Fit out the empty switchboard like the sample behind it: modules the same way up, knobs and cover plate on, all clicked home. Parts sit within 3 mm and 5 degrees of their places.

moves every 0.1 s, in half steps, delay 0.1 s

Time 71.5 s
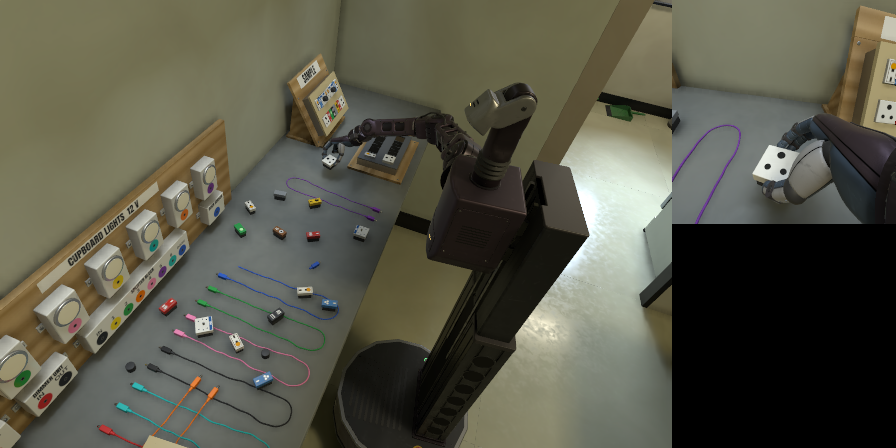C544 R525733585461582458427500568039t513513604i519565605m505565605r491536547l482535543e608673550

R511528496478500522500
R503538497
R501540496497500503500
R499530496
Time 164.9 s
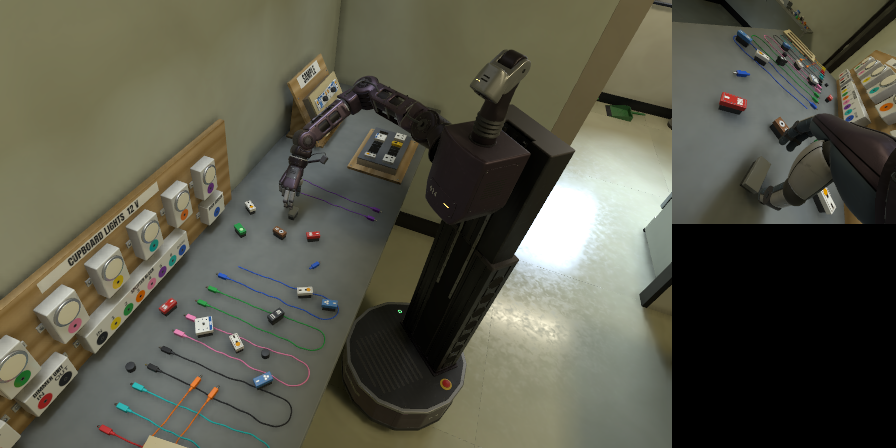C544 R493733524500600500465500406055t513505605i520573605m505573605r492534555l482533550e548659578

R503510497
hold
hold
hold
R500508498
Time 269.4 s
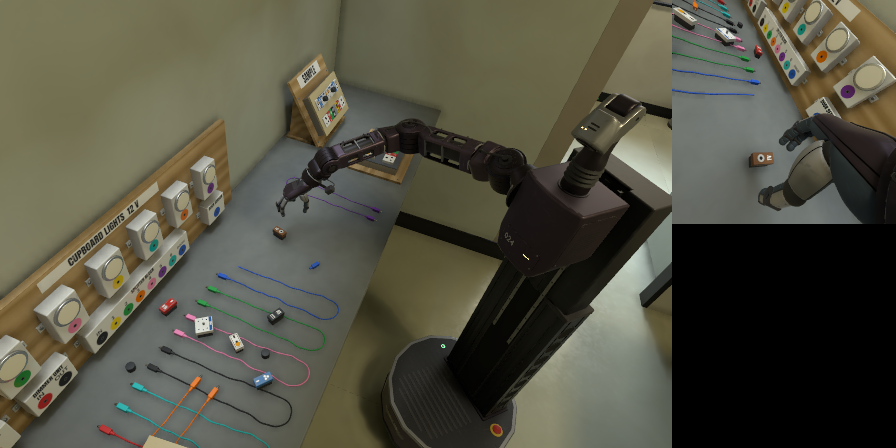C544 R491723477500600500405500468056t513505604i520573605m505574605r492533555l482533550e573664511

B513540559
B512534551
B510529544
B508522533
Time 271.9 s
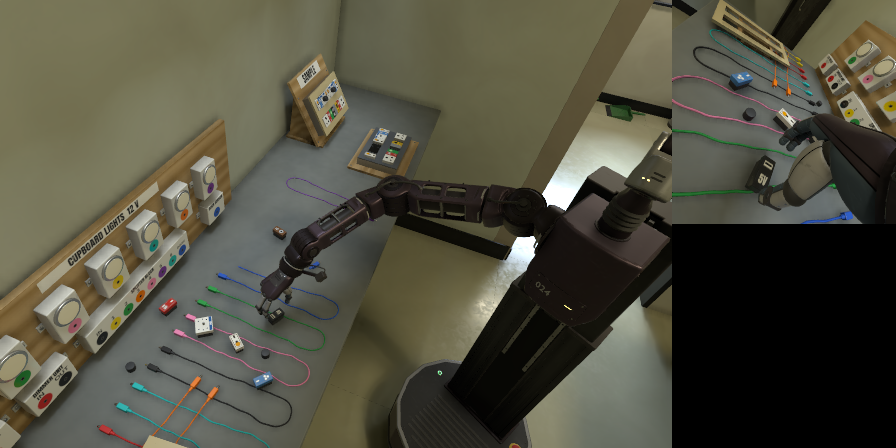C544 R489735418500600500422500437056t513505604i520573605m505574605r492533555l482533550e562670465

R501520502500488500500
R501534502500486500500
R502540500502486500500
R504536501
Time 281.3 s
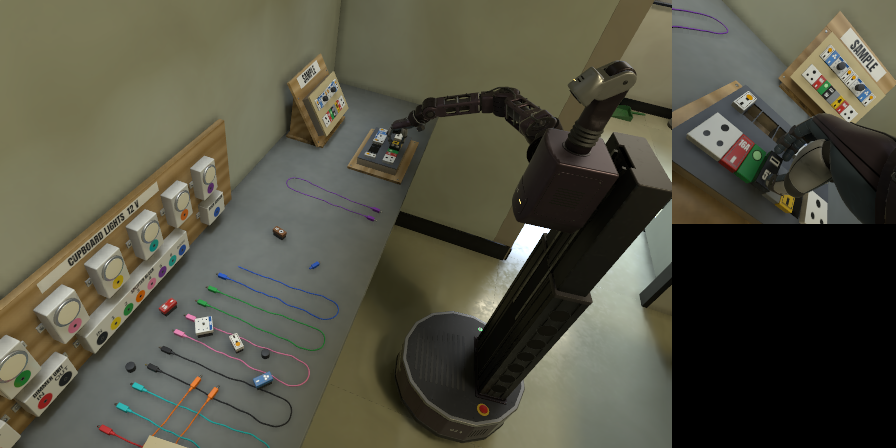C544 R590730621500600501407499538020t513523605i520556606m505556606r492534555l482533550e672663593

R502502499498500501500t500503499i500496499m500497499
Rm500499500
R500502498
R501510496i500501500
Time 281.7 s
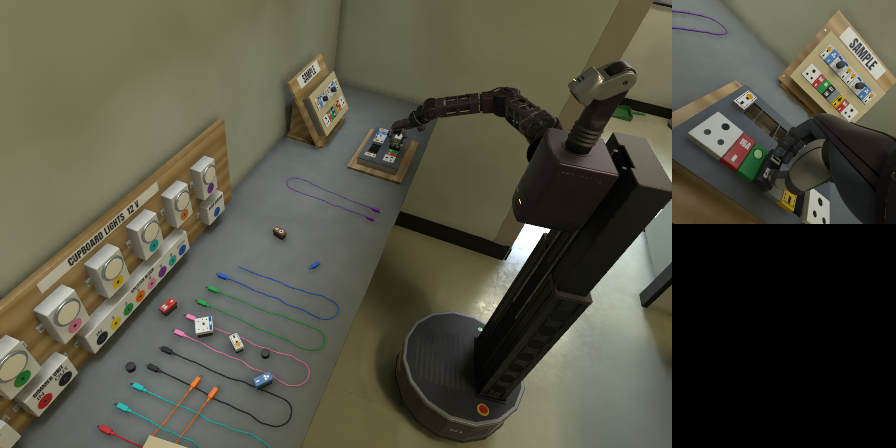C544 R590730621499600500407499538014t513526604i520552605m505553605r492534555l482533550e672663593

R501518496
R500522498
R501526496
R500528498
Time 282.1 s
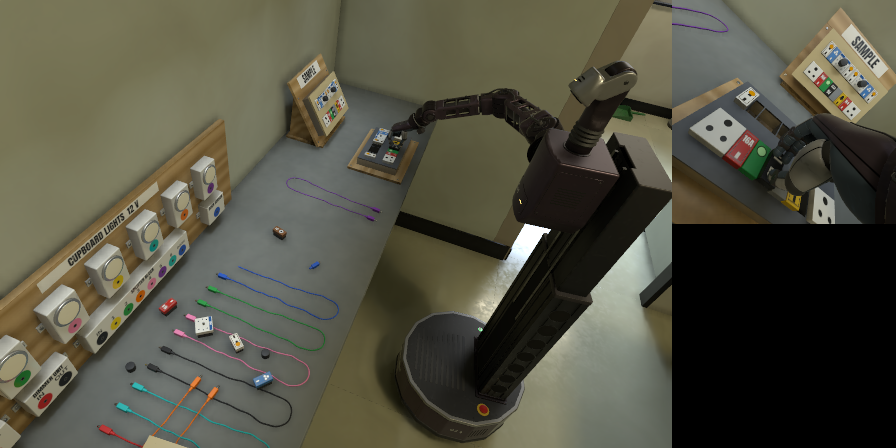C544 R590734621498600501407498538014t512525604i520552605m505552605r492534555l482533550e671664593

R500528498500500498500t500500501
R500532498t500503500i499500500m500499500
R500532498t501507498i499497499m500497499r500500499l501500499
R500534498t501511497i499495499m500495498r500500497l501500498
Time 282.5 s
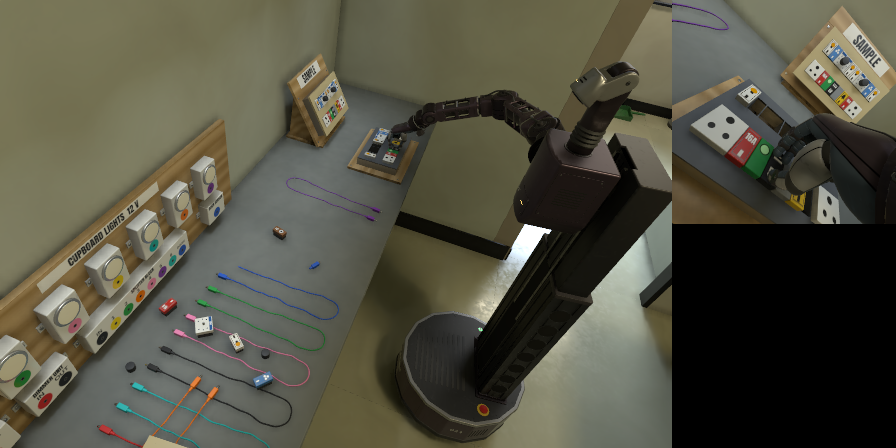C544 R590735620498600501408498538013t512526604i519553605m505551605r492534555l482533550e670665593

R498530500r500500498
R494508499t501505499i500499500m500499500
R494488501t500498501i501504501m500505501r500500501l500500501
R496484499t500492502i501507501m500508502r500500502
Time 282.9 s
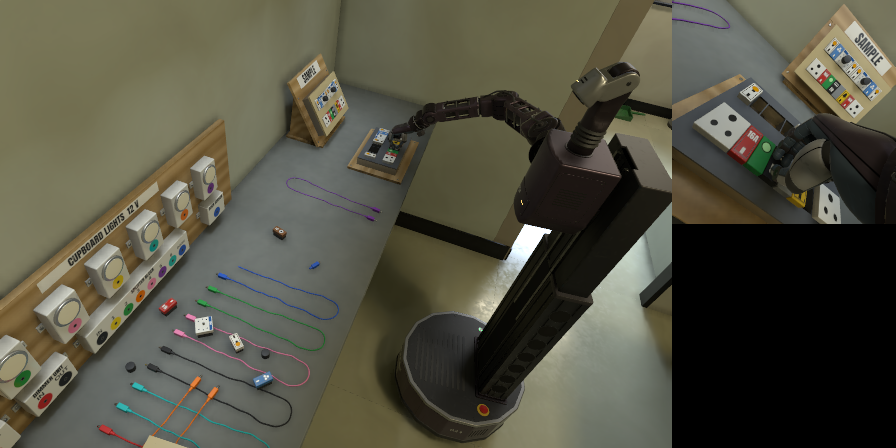C544 R590734621500600500407499538007t513531603i519551605m505551604r492534554l482533548e671665593

hold
Rt500494501l500500501
R501496496r500500501l500500501
hold
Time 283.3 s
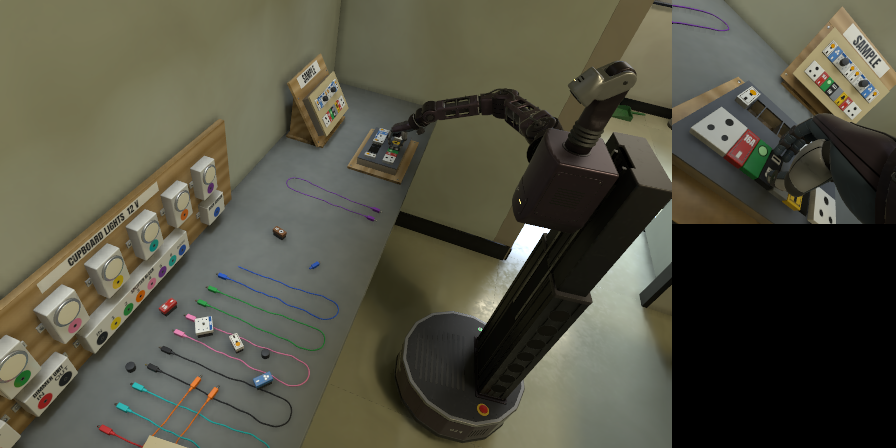C544 R590733620499600501407499538020t513523604i520556605m505556605r492534555l482533550e671664593

R498494500
R499482498
R501466494500496500500t500488500i500512500m500512500
R503452488500490498500t500482500i500518500m500518500
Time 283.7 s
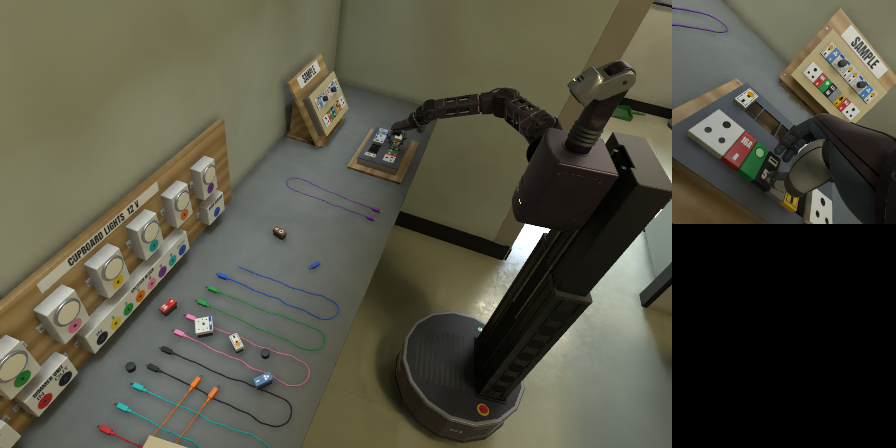C544 R590729620499600501407499536031t513518605i520562605m505561606r492534555l482533550e672663593

R505454479500474498500
R509472463499454498500i500508500
R510490459498448500500
R508498465500456500500
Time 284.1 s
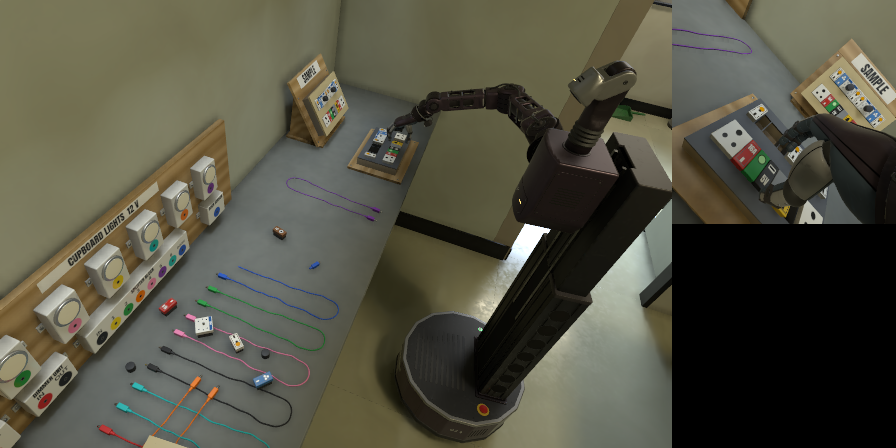C544 R592724615500600500401500511055t513506604i520573605m505573605r492534555l482533550e675660594

R506500477500472500500
R503500488500488500500
hold
hold
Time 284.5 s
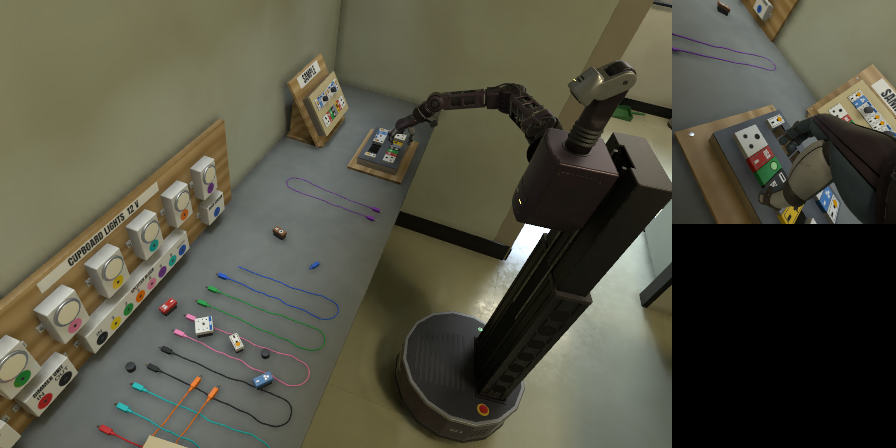C544 R592724612500600500400500499056t513505604i520573605m505574605r492534555l482533550e675659594

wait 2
B502501502
B506503509
B512505518
B519508529
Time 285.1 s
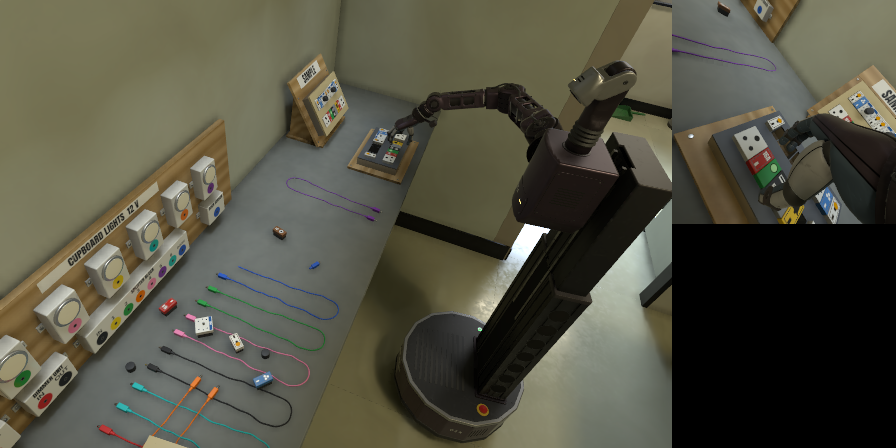C544 R589724610500600500400500497056t513505604i520573605m505574605r492534555l482533550e670659593

B525511538
B531514547
B537517554
B541519560
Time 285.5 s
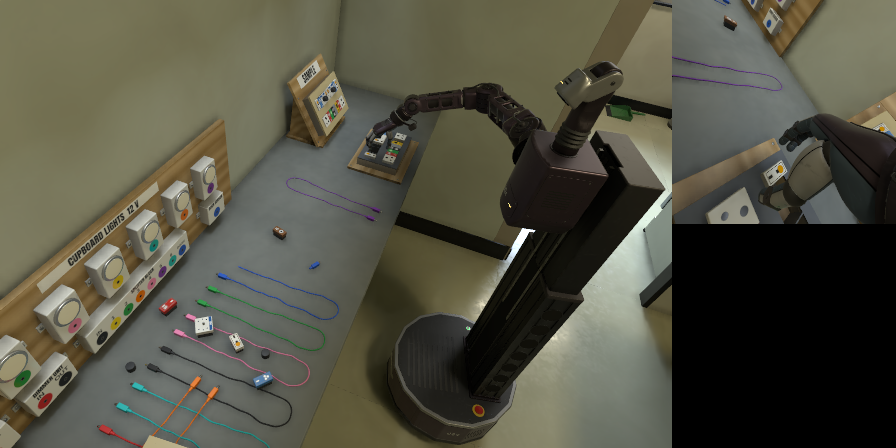C544 R561724595500600500401500485056t513505604i520573605m505574605r492534555l482533550e640659587

B544522567
B547523573
B550525577
B553526580
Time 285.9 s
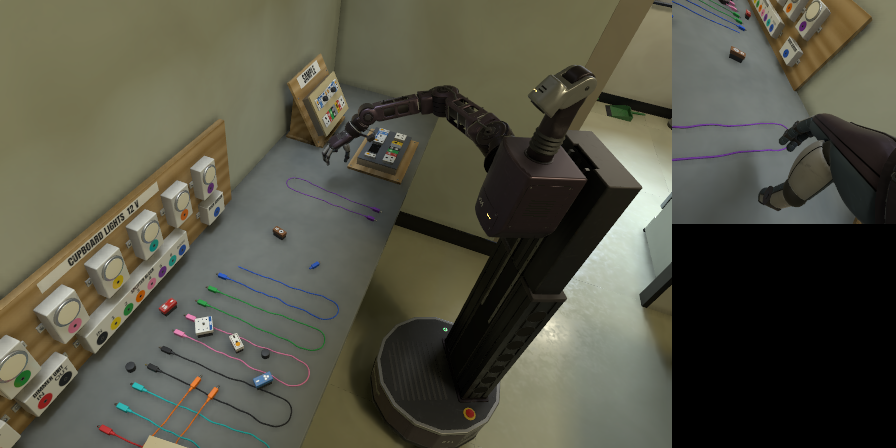C544 R517724562500600500406500465056t513505604i520573605m505574605r492534555l482533550e595659570

B553527581
B554527583
B553526582
B553526580
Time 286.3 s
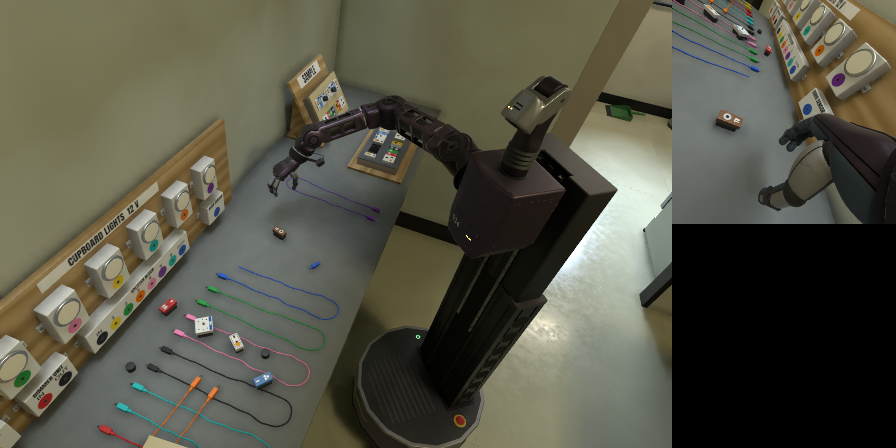C544 R476724512500600500417500444056t513505604i520573605m505574605r492534555l482533550e550659539

B550525577
B548523573
R505496497 B544521567
B540519559
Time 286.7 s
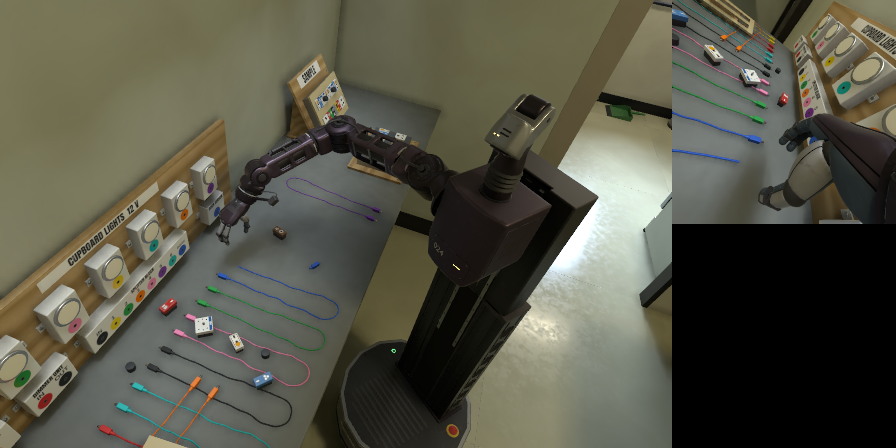C544 R450724458500600501432501426056t513505604i520573605m505574605r492534555l482533550e517659502

B535517553
B529513545
B525511538
B519508528
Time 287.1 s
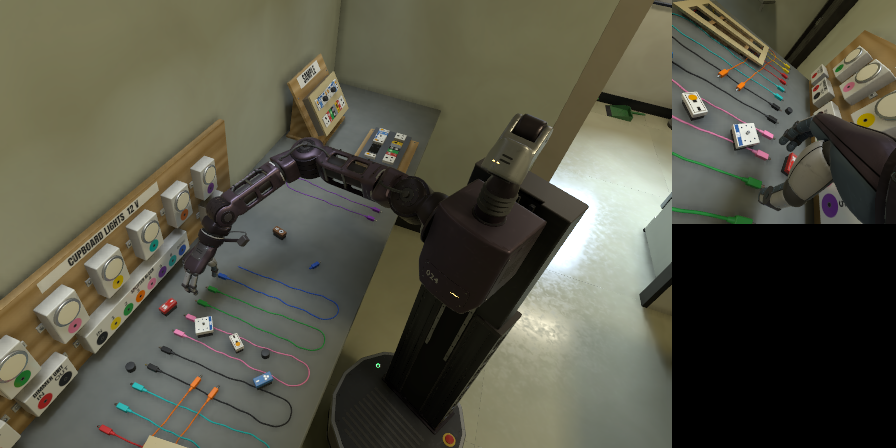C544 R440724419500600500444500417056t513505604i520573605m505574605r492534555l482533550e500659475

B512505518
B505502508
hold
hold
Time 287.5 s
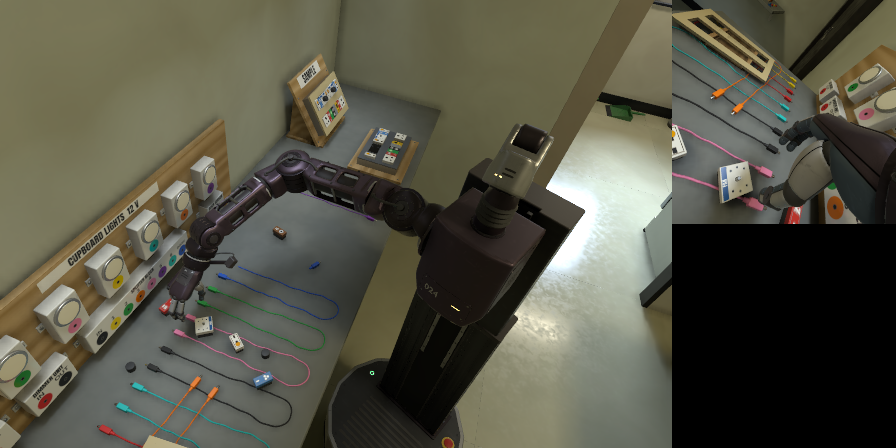C544 R438724408500600500448500415056t513505604i520573605m505574605r492534555l482533550e497659469

hold
hold
R514500491500484500500
R530502487500466500500
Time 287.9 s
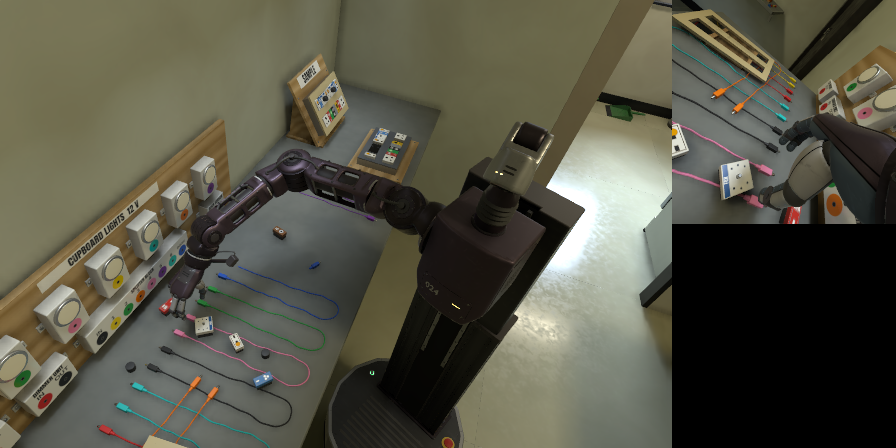C544 R438724407500600500451500413056t513505604i520573605m505574605r492534555l482533550e497660469

R548504481500442500500
R564506474500422500500
R571506470500412500500
R573506468500408500500
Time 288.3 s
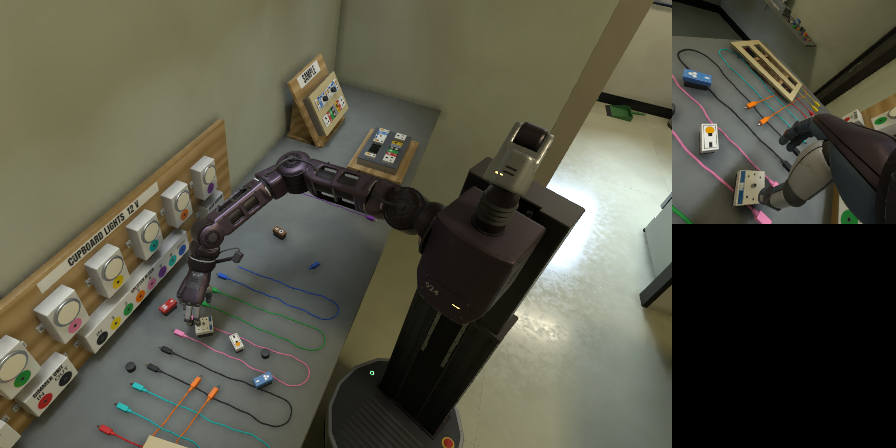C544 R448725404500600500491500400056t513505604i520573605m505574605r492534555l482533550e496662467

R573506468500408498500
R571510470500412498500
R555524476500432498500
R539538485500454498500
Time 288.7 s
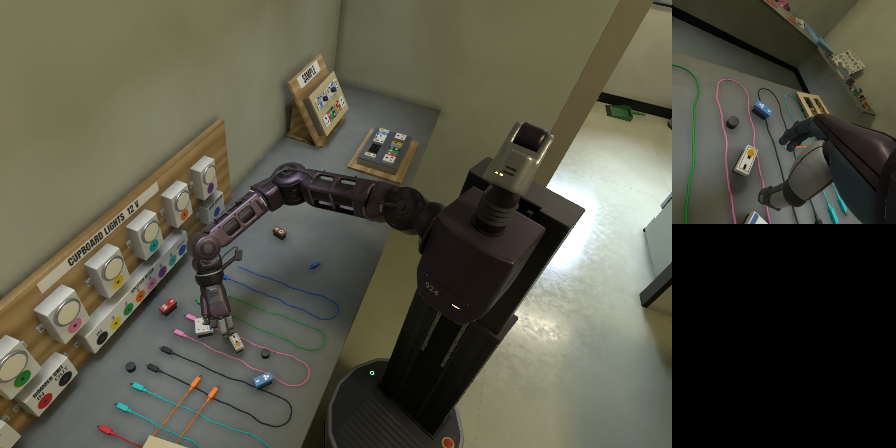C544 R462727398500600500550500414056t513505604i520573605m505574605r492534555l482533550e494668460

R520542492500476500500
R507534497
R502520500
hold
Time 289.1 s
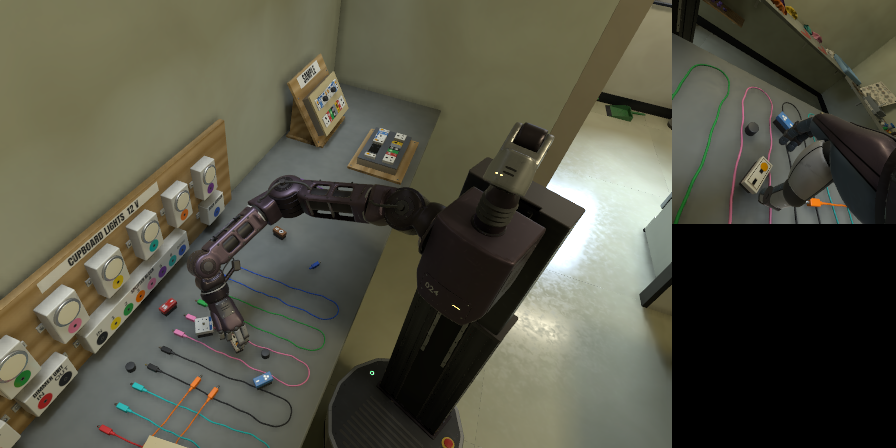C544 R465735396500600500563500422056t513505604i520573605m505574605r492534555l482533550e493672457

hold
hold
R502508499500506500500
R502518500500512500500
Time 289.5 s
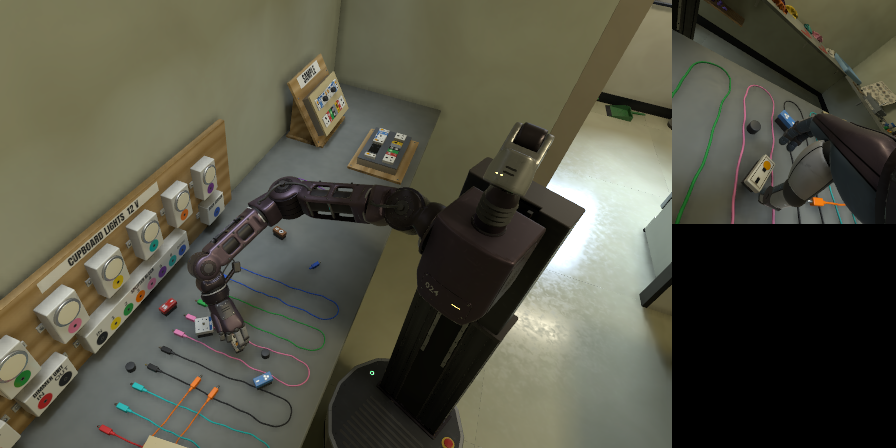C544 R465736396500600500562500421056t513505604i520573605m505574605r492534555l482533550e494672457

R503532503500514500500e501504502
R501540502502514500500
R502534500
R502524499t500507500i500494500m500494500
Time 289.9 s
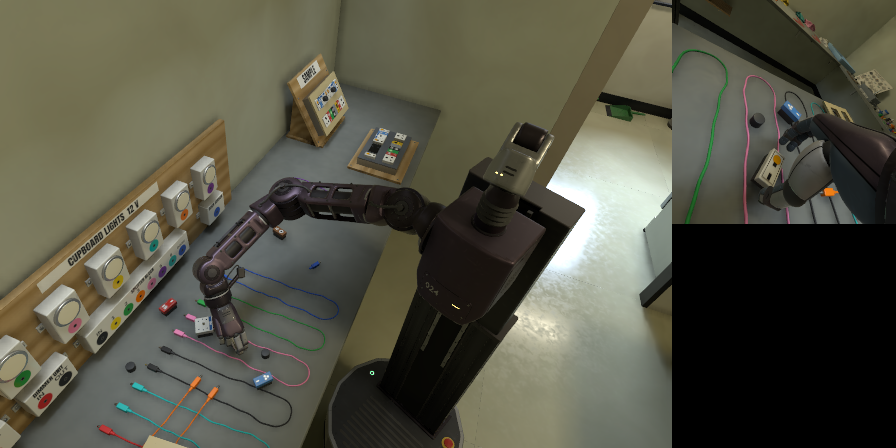C544 R466743397500600501555501416055t513505604i520573605m505574605r492534555l482533550e494674457

R502512499t500513500i500488500m500488500
R502506499t500513500i500488500m500488500
Rt500503500i500499500m500499500
R502502500t500506499i499499499m500500499r500500499l500500499
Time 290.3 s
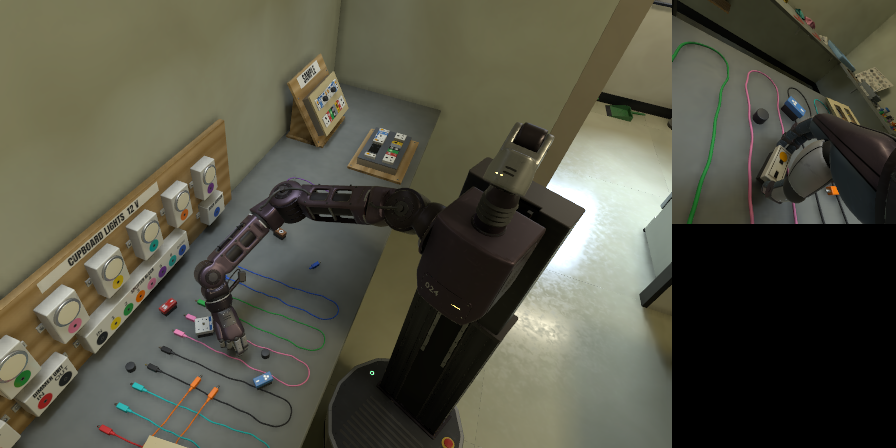C544 R466745397500600501555501416041t513512605i520565606m505566606r492534555l482533550e494675456

Rt501511498i499497499m500497498r500500497l501500498
Rt501511498i499495499
Rt501512499i500493500m500493499l501500498
Rr500500498l501500498
Rr500500498
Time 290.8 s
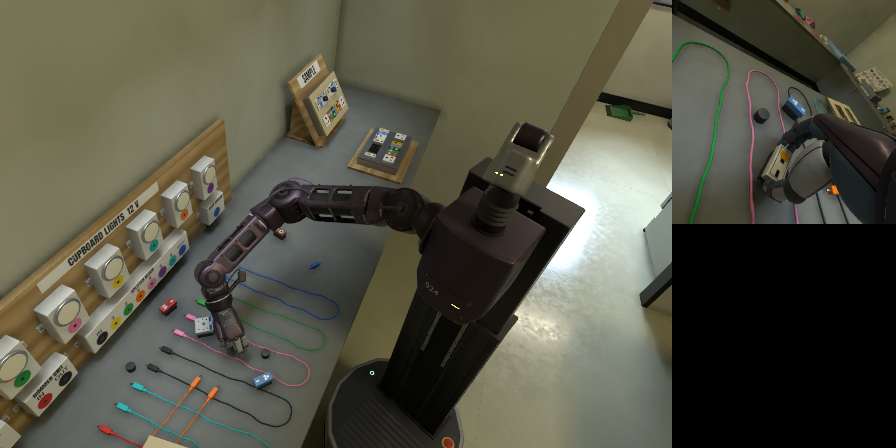C544 R466745397500600501555501416039t513514604i520566605m505566605r492533552l483533547e494675456

R502492499t501512498r500500498l500500498
R502476500
R500446500r500500498l500500498
R502412500498500500500
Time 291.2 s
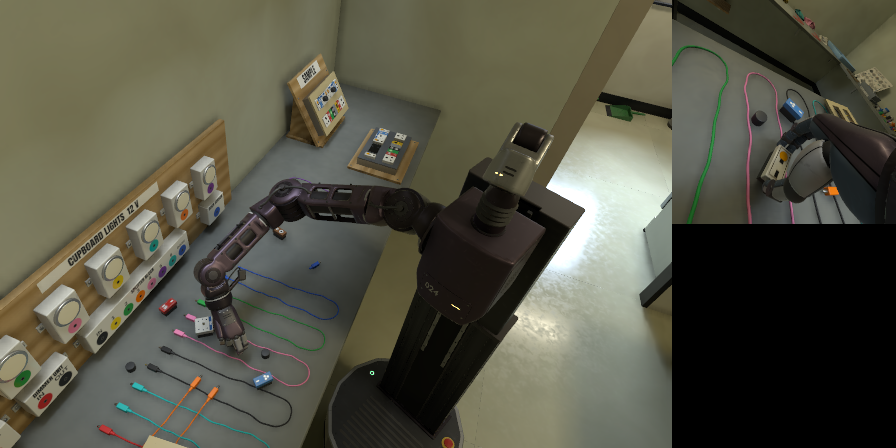C544 R465740397500600501555501416039t513513604i520566606m505566605r492533550l482533545e494672458

R502402499
R502416499i499494499r500501498l500501499
R502448499
R502476499
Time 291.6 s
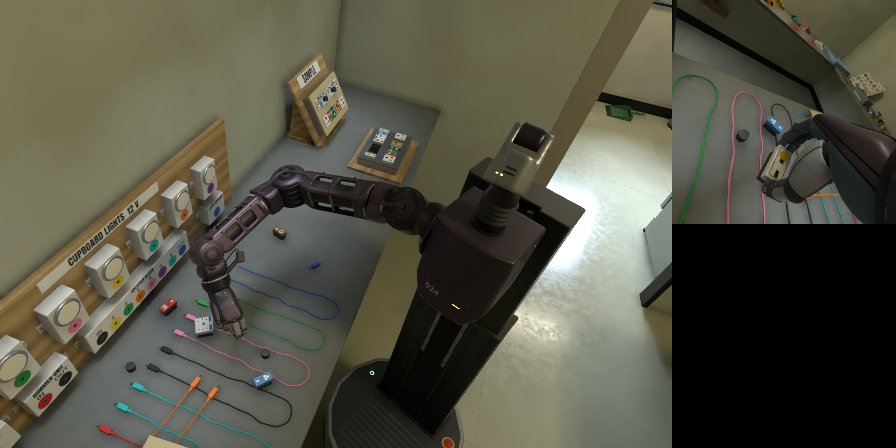C544 R466723397500600500555500416039t513513604i520566605m505566605r492534548l482534544e494666462

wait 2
Rr499501499l500501499
hold
R502500500
R500500500
hold
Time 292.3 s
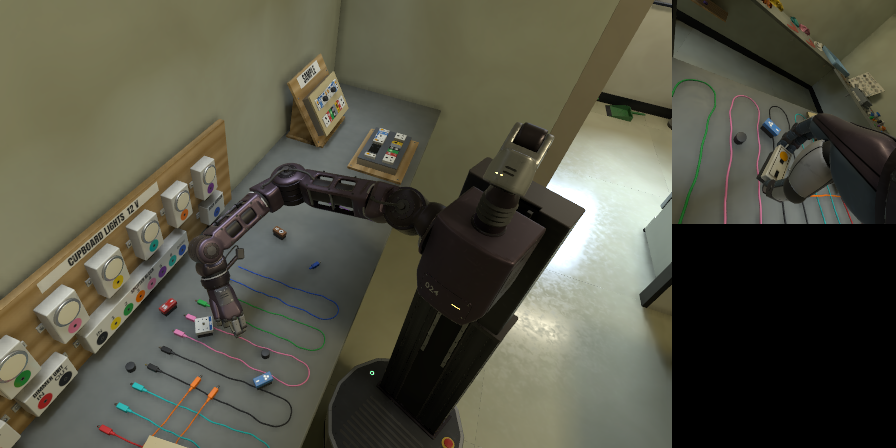C544 R466723397500600500555500416039t513513604i520566605m505566605r491535547l482535543e494665462

hold
hold
B498499497
B492497489
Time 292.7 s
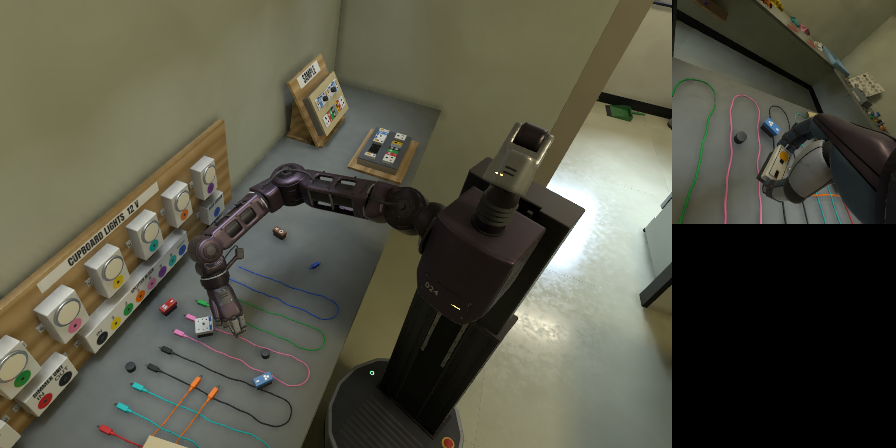C544 R465723398500600500554500416039t513513604i520566605m505566605r491535547l482535543e494665462

B484494478
B476491466
B469488455
R505498503 B461486446
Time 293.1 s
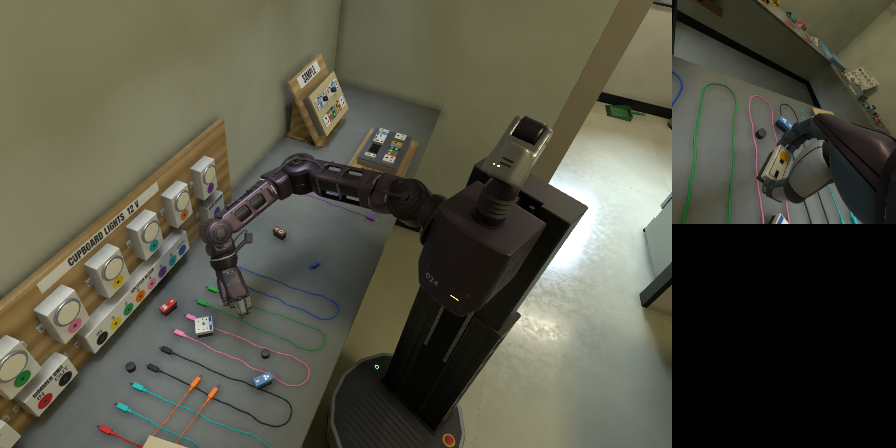C544 R469723419500600500546500411039t513513604i520566605m505566605r491535547l482535543e504665482

B455484437
B451483431
B448482426
B445481423
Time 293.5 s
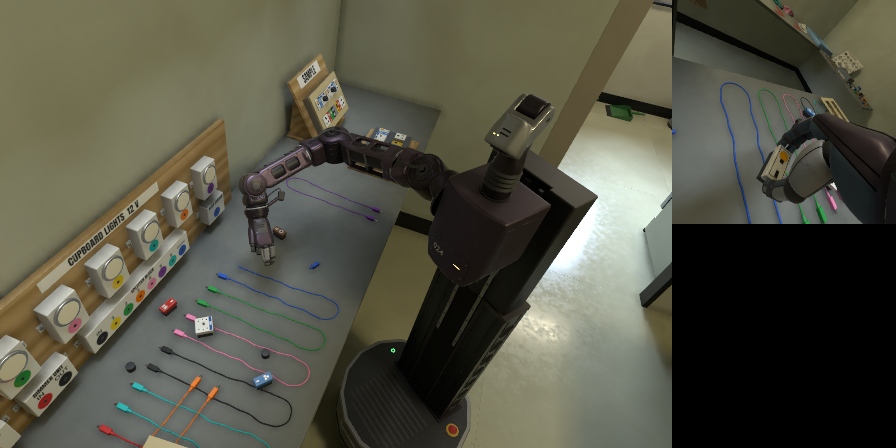C544 R486723472500600500525500403039t513513604i520566605m505566605r491535547l482535543e530665519

B443480420
B443481421
B445482423
B449483428
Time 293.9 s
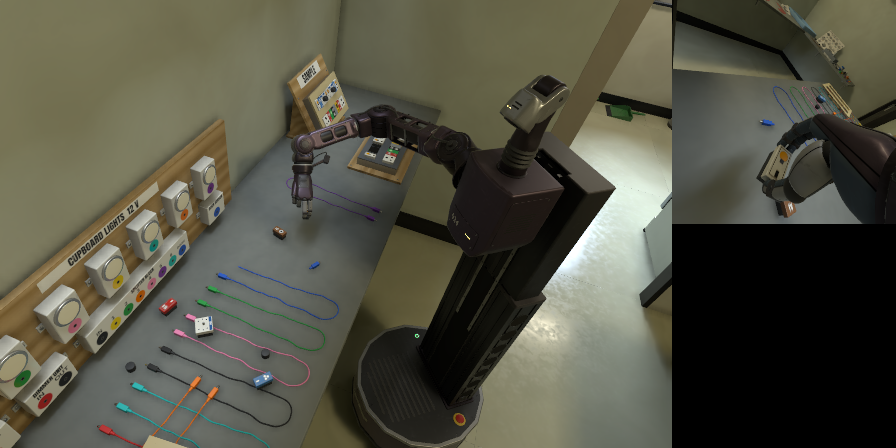C544 R512723514500600499505499400039t513513604i520566605m505566605r491535547l482535543e570665555

B453483433
B458485440
B465487450
B471489459
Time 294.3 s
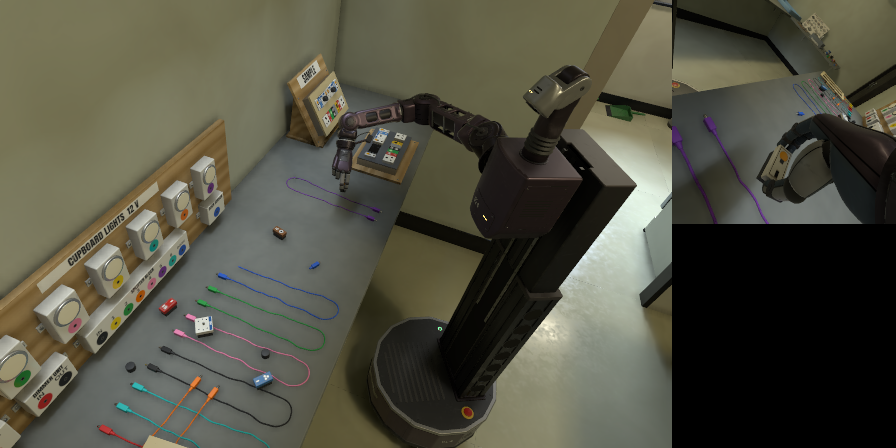C544 R544723548500600499485499401039t513513604i520566605m505566605r491535547l482535543e605665576

B479492471
B488496483
hold
hold
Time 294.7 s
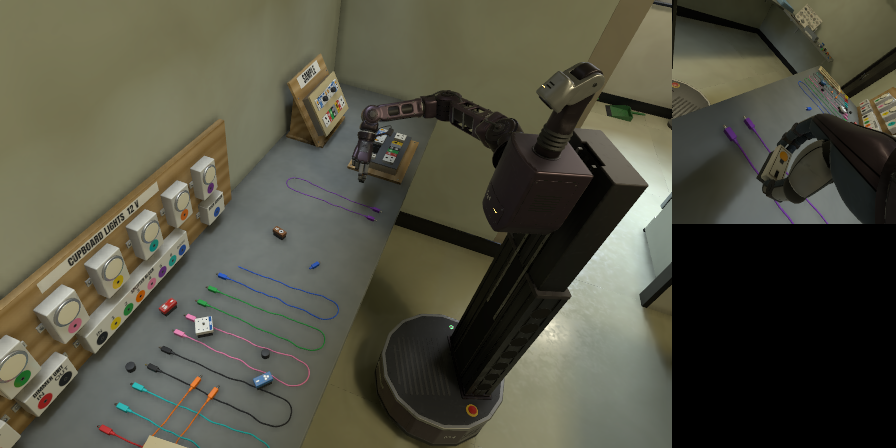C544 R552723555500600500481500402039t513513604i520566605m505566605r491535547l482535543e617666581

hold
hold
hold
hold
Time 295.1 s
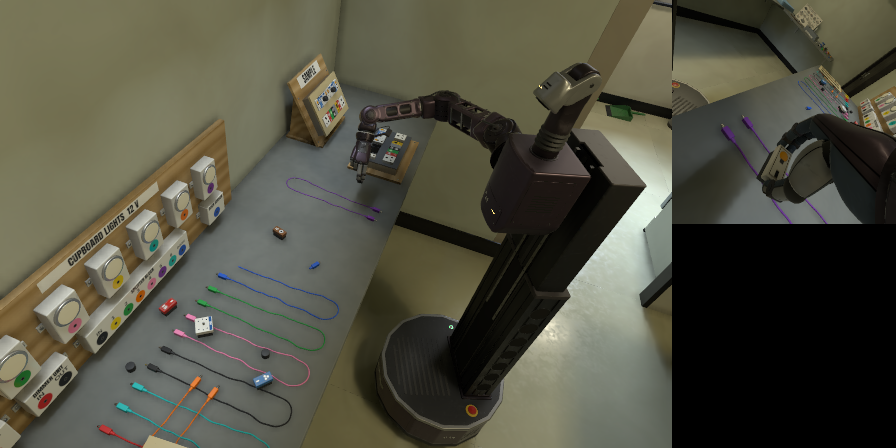C544 R551723555500600500481500402039t513513604i520566605m505566605r491535547l482535543e617665581

hold
hold
R506498518500514500500
R514498544500530500500
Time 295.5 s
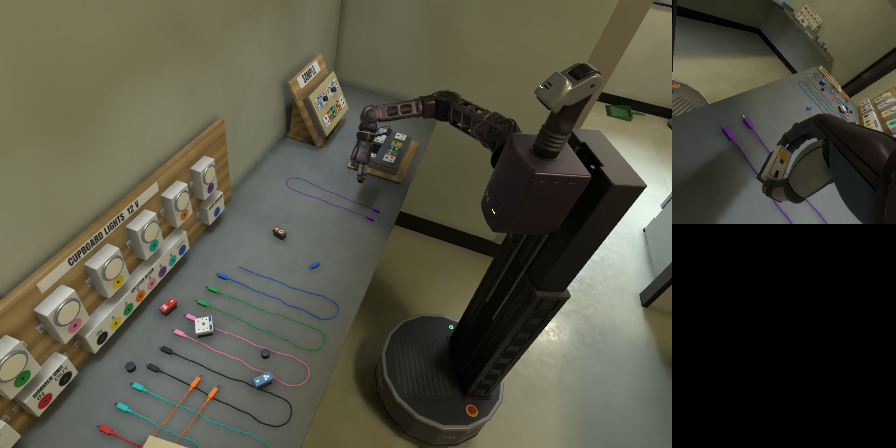C544 R551723556500600500478500403039t513513604i520566605m505566605r491535547l482535543e618665582

R525498578500554500500
R532498600500572500500
R535498613502580500500
R534498617502582500500
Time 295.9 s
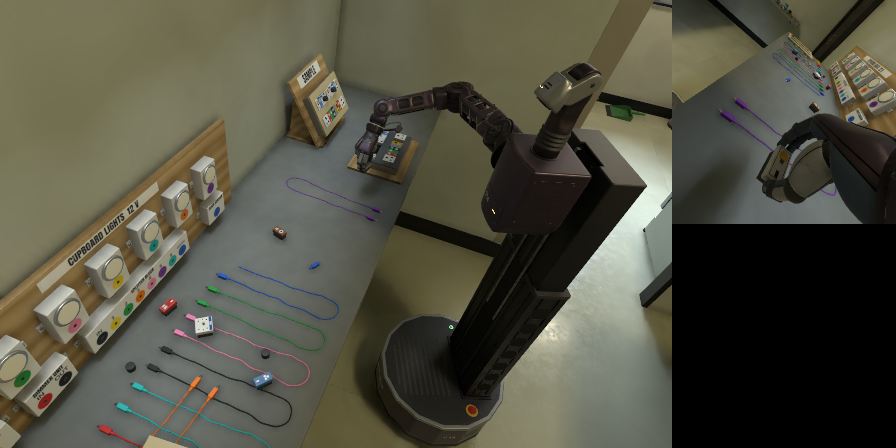C544 R557723575500600499437500422039t513513604i520566605m505566605r491535547l482535543e630655586

R535498619502584500500
R533498619502582500500
R533498619502582500500
R535498619500584500500
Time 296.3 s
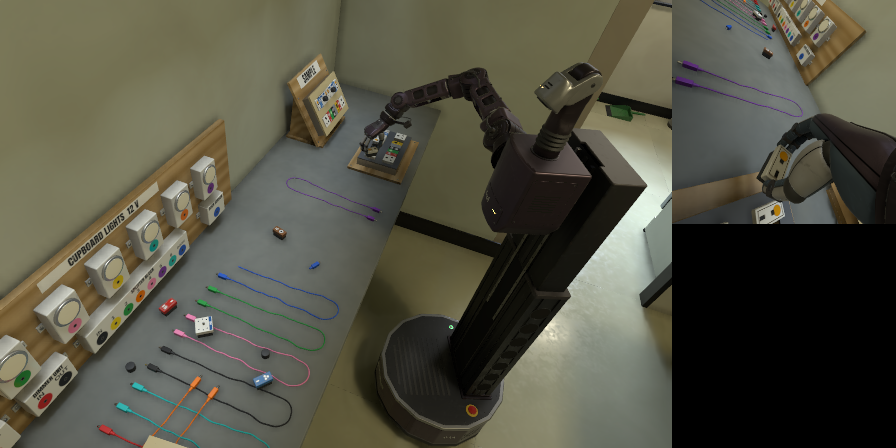C544 R564723601500600500404500472039t513513604i520566605m505566605r491535547l482535543e638645586

R534500615500582500500
R533502613502580500500
R526512590502564499500
R518520562502544499500
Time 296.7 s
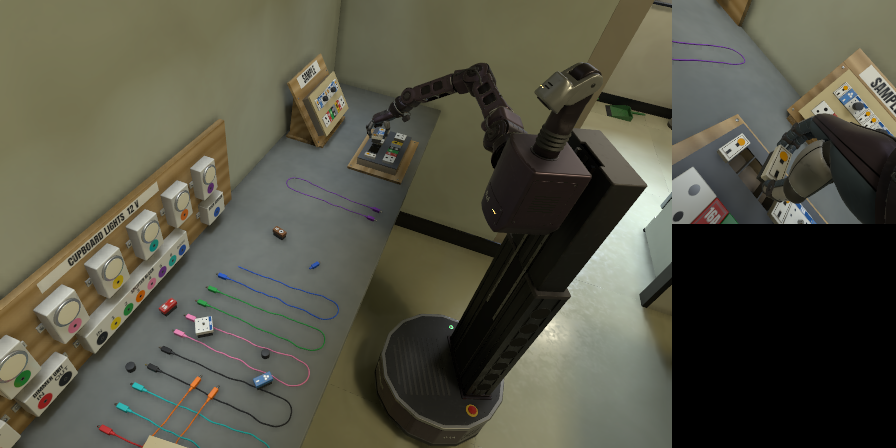C544 R571724623500600500403500525039t513513604i520566605m505566605r491535547l482535543e638642586

R507526530500524500500
R500524508
R499514498
hold
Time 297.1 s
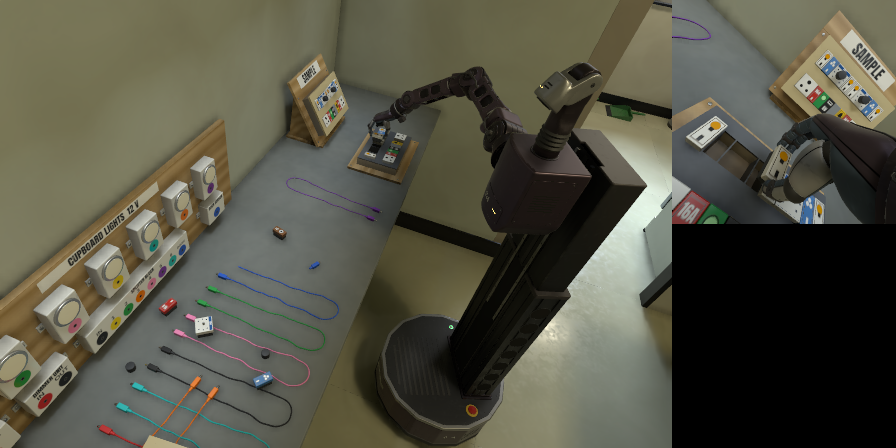C544 R572728628500600500407500536039t513513604i520566605m505566605r491535547l482535543e636646586

hold
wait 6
R499500498
R500504498
R500514498
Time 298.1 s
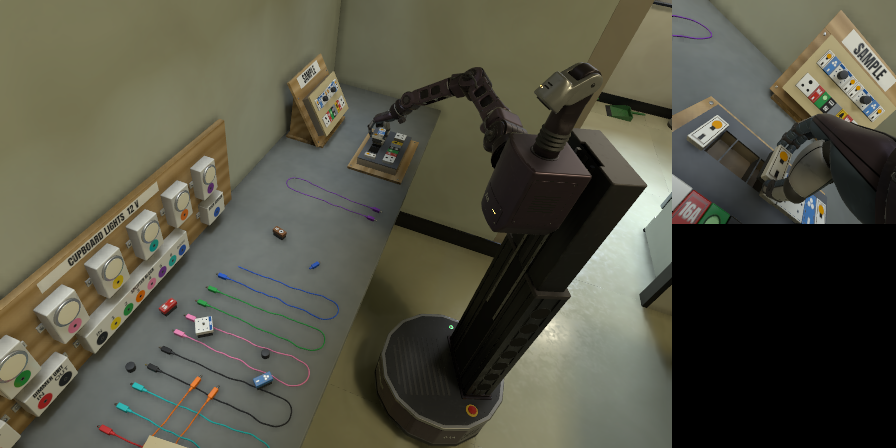C544 R572728628500600500406500535039t513513604i520566605m505566605r491535547l482535543e636647586

R501522496
R499524496
R500520498
R500514498
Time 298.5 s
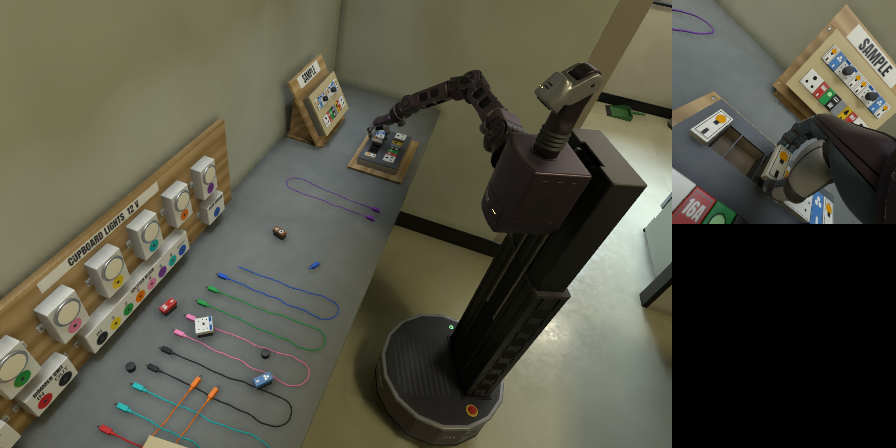C544 R572733628500600500406500535039t513513604i520566605m505566605r491535547l482535543e635650586

R499508498
hold
hold
Rt500512498i501495499m499495499r500501500
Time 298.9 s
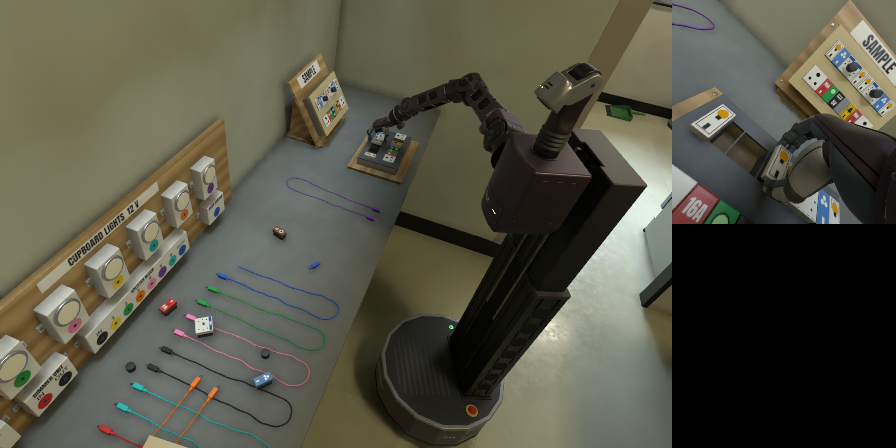C544 R572735628500600500406500535039t513513604i520566605m505566605r491535547l482535543e635651586

hold
hold
R500502498
R500504498498500500500t500509499i500496500m500496500
R499504498t500503500i500499500m500499500
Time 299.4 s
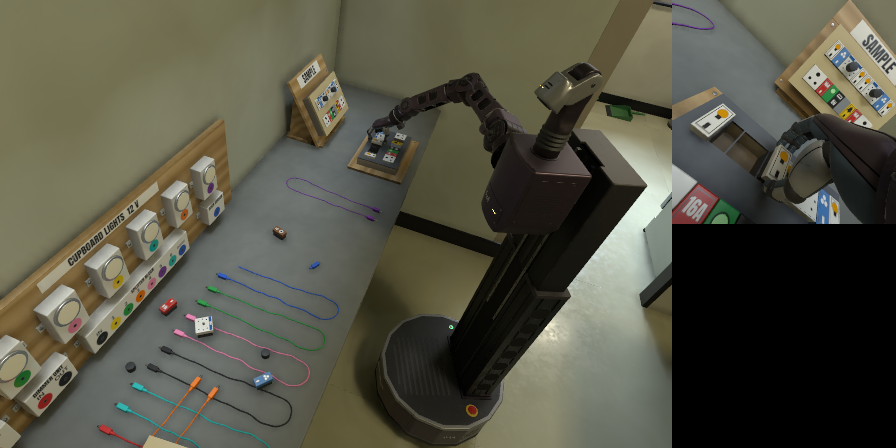C544 R572735628500600499407500536039t512513604i521566605m504566605r491536547l482535543e635651586

Rt500499500i500501500m500501500
R499500496t500497500i500503500m500503500
R499492496t500496500i500505500m500504500
R499476498i500504500
